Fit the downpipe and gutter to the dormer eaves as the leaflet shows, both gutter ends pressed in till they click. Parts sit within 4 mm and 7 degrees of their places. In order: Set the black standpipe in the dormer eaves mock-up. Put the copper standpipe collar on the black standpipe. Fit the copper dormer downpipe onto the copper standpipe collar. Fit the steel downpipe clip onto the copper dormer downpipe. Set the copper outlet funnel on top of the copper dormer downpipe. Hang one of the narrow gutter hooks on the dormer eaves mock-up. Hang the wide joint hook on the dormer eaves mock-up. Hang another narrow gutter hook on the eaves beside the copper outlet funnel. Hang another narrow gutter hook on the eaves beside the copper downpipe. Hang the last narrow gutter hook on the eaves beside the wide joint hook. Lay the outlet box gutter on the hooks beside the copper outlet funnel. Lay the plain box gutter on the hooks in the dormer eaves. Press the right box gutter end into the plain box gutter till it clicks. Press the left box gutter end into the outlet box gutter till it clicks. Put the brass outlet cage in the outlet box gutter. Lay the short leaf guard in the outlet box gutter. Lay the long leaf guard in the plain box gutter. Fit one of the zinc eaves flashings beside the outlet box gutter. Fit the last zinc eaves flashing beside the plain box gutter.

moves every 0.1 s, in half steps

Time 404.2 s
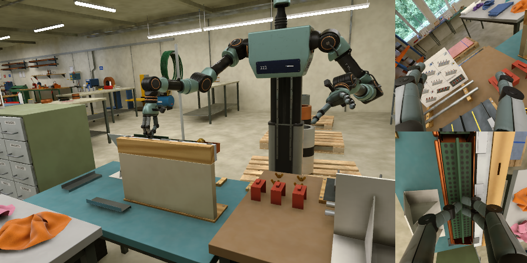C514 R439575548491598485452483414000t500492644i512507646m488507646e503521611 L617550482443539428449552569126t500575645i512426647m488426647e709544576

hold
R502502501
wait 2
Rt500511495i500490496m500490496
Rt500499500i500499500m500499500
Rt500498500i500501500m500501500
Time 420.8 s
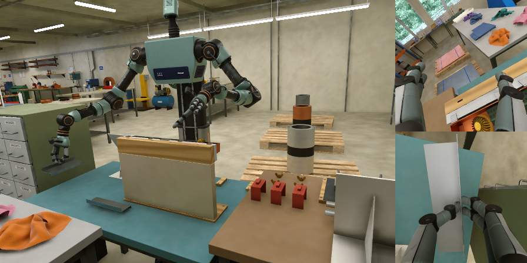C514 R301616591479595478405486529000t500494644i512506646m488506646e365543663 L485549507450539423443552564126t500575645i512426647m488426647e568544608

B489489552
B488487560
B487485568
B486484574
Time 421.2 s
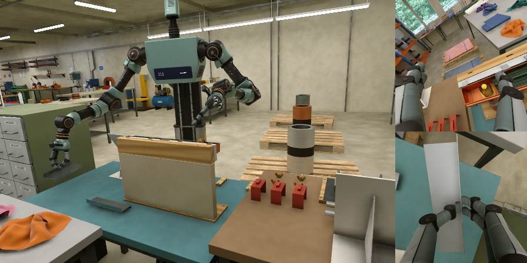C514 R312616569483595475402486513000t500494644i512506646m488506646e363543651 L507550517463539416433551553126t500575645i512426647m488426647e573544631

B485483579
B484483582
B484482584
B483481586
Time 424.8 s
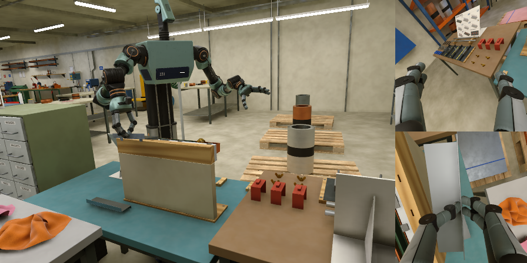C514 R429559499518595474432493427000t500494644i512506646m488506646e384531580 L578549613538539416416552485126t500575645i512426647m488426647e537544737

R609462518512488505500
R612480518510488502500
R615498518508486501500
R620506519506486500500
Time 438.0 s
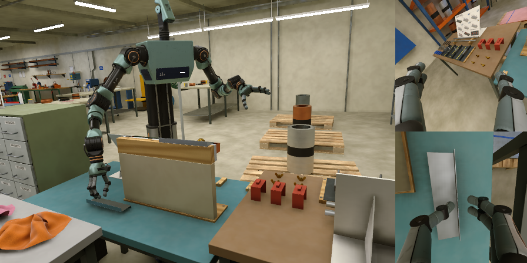C514 R379636526508596472453479414023t500479646i512520646m488520646e361540610 L579549613538539416416552485126t500575645i512426647m488426647e538544737

hold
R503516500t500502499
R506532500t500508498i500495499m500495499
R507540502t500504500i500497500m500497500
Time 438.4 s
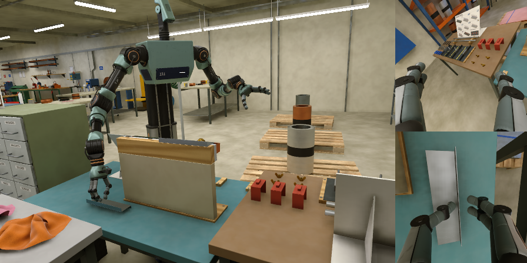C514 R380640526509596472453480414020t500481645i512519646m488519646e364542609 L579549613538539416416552485126t500575645i512426647m488426647e538544737

R503538503t500506498i500496499m500496499
R500532503t500513495i500489497m500489497
R498524501t500502500i500499500m500499500
Rt500507497i500494498m500494498
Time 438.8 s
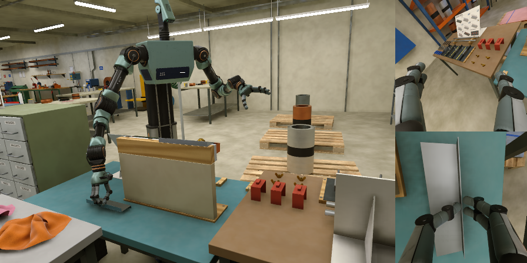C514 R380648526509596473453480414004t500491643i512512645m488512645e370545607 L579549613538539416416552485126t500575645i512426647m488426647e538544737

R500502503t500492503i500504502m500504502
hold
Rt500498503i500500502m500500502
Ri500497501m500497501
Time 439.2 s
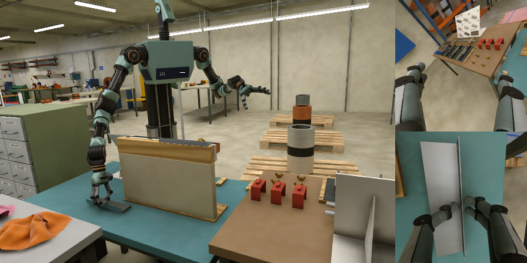C514 R380647526509596472453479414009t500487645i512514647m488514646e370545607 L579549613538539416416552485126t500575645i512426647m488426647e538544737

Ri500496500
Rt500504501i500495500m500495500
Rt500504500i500495500m500495500
Rt500504500i500495500m500495500
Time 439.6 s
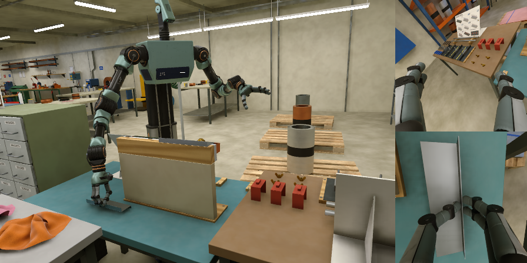C514 R380647526508596472453479414001t500491645i512510647m488509647e370545607 L579550613538539416416552485126t500575645i512426647m488426647e538544737

Ri500499500m500497500
Rt500509496i500493497m500494497
Rt500517491i500486493m500487493
Rt500523486i500481490m500482490
hold
Rt500522487i500481491m500482491
Ri500481490
hold
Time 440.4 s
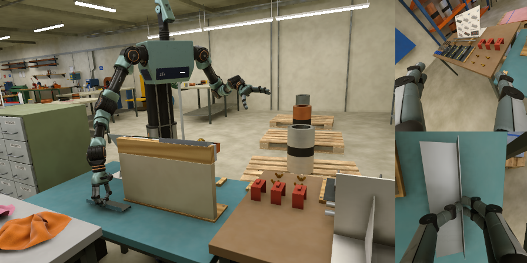C514 R380648526508596472453479414000t500494644i512507646m488506646e371545607 L579549613538539416416552485126t500575645i512426647m488426647e538544737

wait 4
R498494501
R498476501
R498458501
R500454503
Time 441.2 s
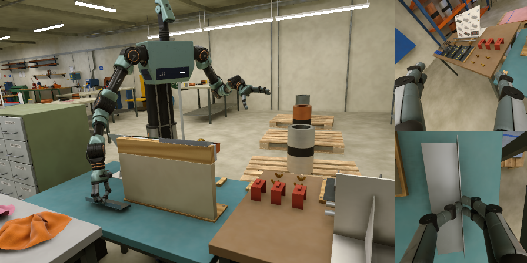C514 R380643526508596472453479414000t500494644i512507646m488506646e367544609 L579550613538539416416552485126t500575645i512426647m488426647e538544737

R500464503
R500478503
hold
hold
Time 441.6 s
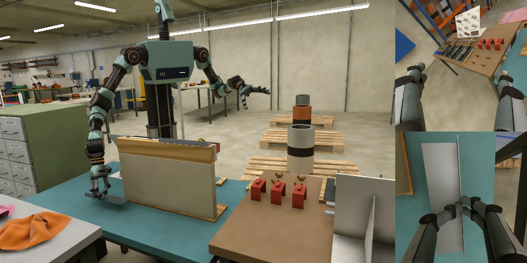C514 R380639526508596472453479414000t500494644i512507646m488506646e363542610 L579549613538539416416552485126t500575645i512426647m488426647e538544737

hold
R504480492499500498500
R507460481500500497500
R514432470502500496500
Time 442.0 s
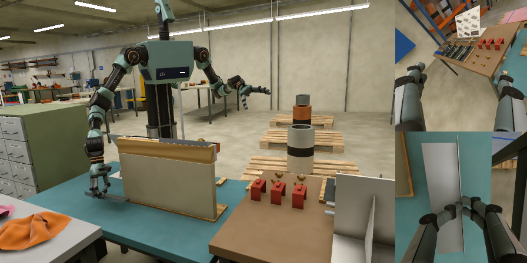C514 R380636525509596472453479414000t500494644i512507646m488506646e362541609 L579549613538539416416552485126t500575645i512426647m488426647e538544737

R519412463502500493500
R525394461504498492500
R531384466505498493500
R535378473506498495500
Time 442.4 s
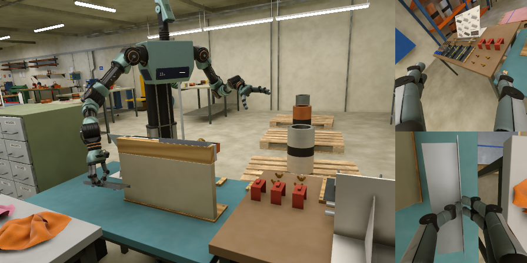C514 R386615516514596474453484413000t500494644i512507646m488506646e356532603 L579549613538539416416552485126t500575645i512426647m488426647e538544737

R538378483507498496500
R539378491509498498500
R541376496509500498500
R544378497507504499500
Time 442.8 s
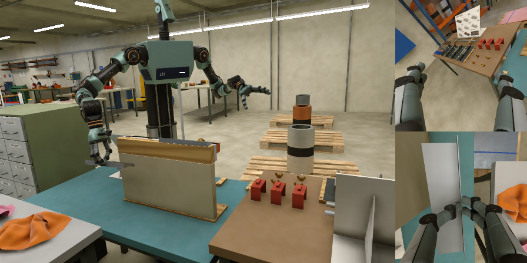C514 R394590514516597480453489412000t500494644i512507646m488506646e350521596 L579549613538539416416552485126t500575645i512426647m488426647e537544737

R550380497503506500500
R558388503501506502500
R565390515500500503500
R571402537501494504500
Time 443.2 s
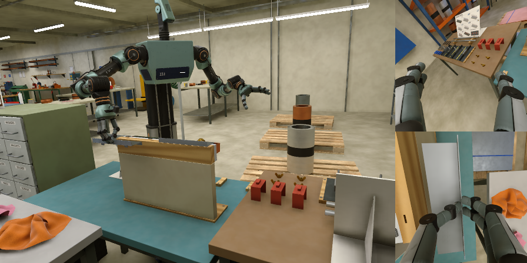C514 R406566514514597481451490414000t500494644i512507646m488506646e352517590 L579549613538539416416552485126t500575645i512426647m488426647e537544737

R572422557502490506500
R577452576505492503500
R581482583507498499500
R570514574509504495500
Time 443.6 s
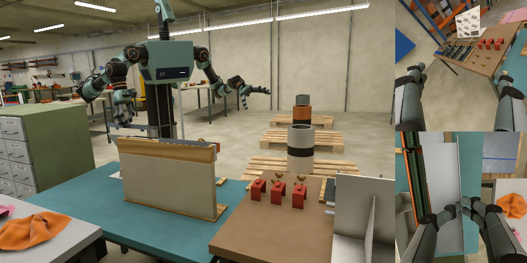C514 R422556528512598484455491411000t500494644i512507646m488506646e359524589 L579549613538539416416552485126t500575645i512426647m488426647e537544737

R559532558509508492500
R531538531506506492500
R509532511
R497518500502502499500
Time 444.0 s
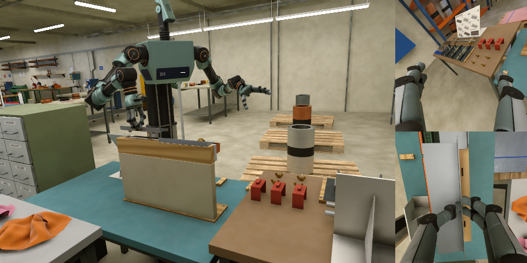C514 R430563536516598487451497413000t500494644i512507646m488506646e365533593 L579550613538539416416551485126t500575645i512426647m488426647e538544737

R497506500
hold
hold
hold
hold
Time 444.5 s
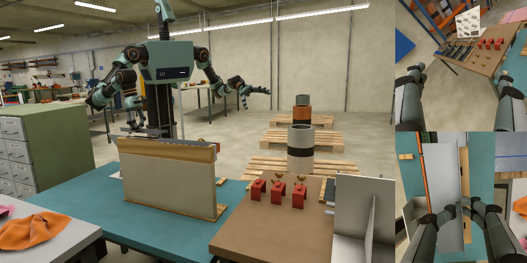C514 R430564535516598488451497413000t500494644i512507646m488506646e366534594 L579549613538539416416552485126t500575645i512426647m488426647e538544737

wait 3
Ri500482491m500481490
hold
hold
R496500493495500507500
R493504482492500509500
R492506481494500508500
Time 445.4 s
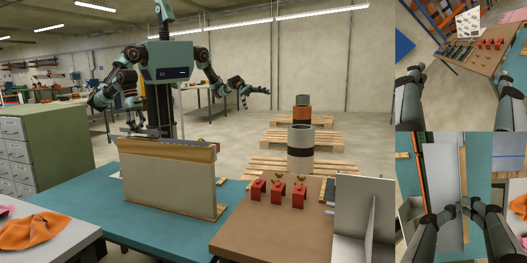C514 R429564534513598486451494413000t500494644i512507646m488506646e368536594 L579549613538539416416552485126t500575645i512426647m488426647e538544737

R489508483
R494508492
R497506500
R498506504
